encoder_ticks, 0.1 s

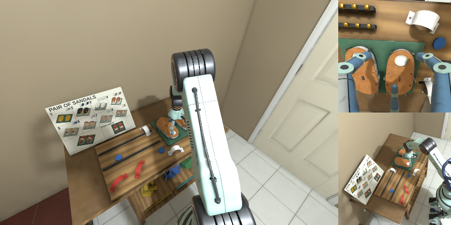R joints 45 35 97 7 42 -94, 356 -371 100, -1 -1 -100, 72 69 -1, 108, tips 0 -65 147, 52 30 147, -52 30 147. Torso joints 278. Base. Camera 23 142 737, 46 -61 -65, -80 -60 0
2555,2447,3156,2132,2528,984,108,0,-65,147,52,30,147,-52,30,147,278,0,0,2048

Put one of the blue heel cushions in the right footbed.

2504,2407,3245,2133,2481,1006,91,0,-59,147,42,24,147,-42,24,147,278,0,0,2048
